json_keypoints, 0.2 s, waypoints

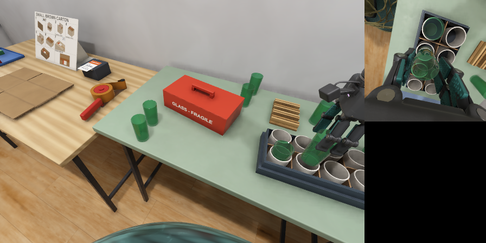R 480 -249 178, 0 0 -100, 99 -13 0, 50. Base. Camera 129 21 497, 69 19 -70, 26 -96 0
{"arm": {"points": [479.8, -248.4, 298.0, 445.5, -244.2, 177.9, 514.4, -253.3, 178.0]}, "base": [0.0, 0.0, 0.000]}

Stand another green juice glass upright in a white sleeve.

{"arm": {"points": [479.8, -249.2, 238.0, 447.0, -244.2, 117.9, 512.9, -253.3, 118.0]}, "base": [0.4, 0.0, 0.000]}
